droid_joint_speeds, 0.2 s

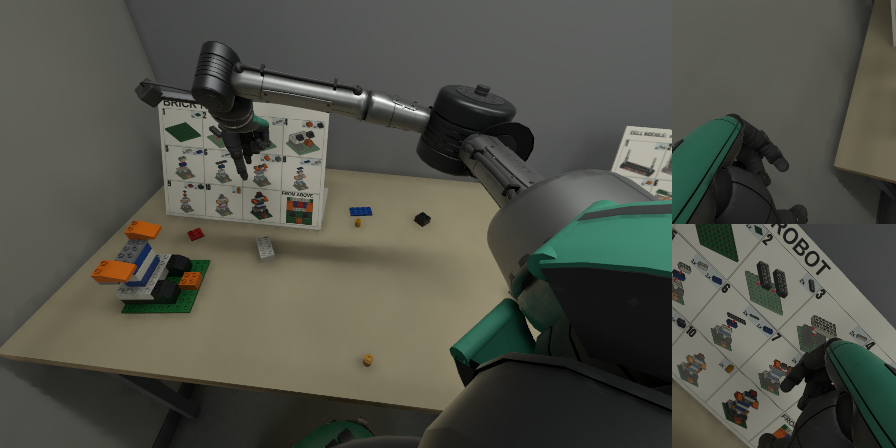R joints 94 38 -83 92 53 -90 80, 600 -170 193, 1 0 -100, 88 -48 1, 28, tips 15 17 124, 15 77 126, 7 43 74, -10 41 66, -21 39 59. L joints 105 83 -74 125 80 -85 45, 435 307 297, -1 -1 -100, -100 -8 1, 21, tips 15 -21 124, 15 -72 125, 7 -43 74, -10 -40 66, -22 -39 60. Torso joints 281. Base. Head -34 40. Camera 108 -48 489, 57 -43 -69, -56 -82 5

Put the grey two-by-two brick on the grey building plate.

[-0.08, 0.76, 0.12, 0.51, 0.04, 0.16, -0.35, 0.71, 0.000, 0.000, 0.000, 0.000, 0.000, 0.000, 0.000, 0.000, 0.000, 0.000, 0.000, 0.000, 0.000, 0.000, 0.000, 0.00, 0.00, 0.00, 0.00, 0.00, 0.00, 0.00, 0.78, 0.000, 0.000, 0.000, 0.000, 0.000, 0.000, 0.000, 0.000, 0.000, 0.000, 0.000, 0.000, 0.000, 0.000, 0.000, 0.000, 0.000, 0.000, 0.00, 0.00, 0.00]
